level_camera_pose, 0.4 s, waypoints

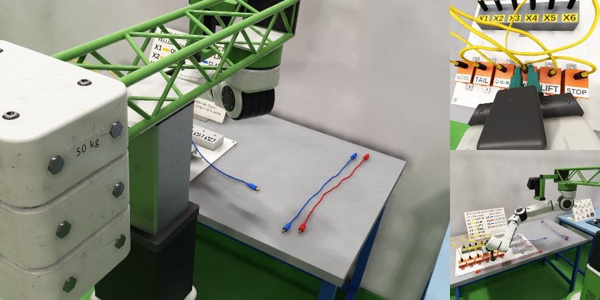R -386 891 1588, 20 69 70, 96 0 -27, 15. Base. Camera 1813, 4 53 85, 100 -8 0
R403723647520569570596500473015 B500500500

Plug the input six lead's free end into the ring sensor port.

R404725647520569570596500473000
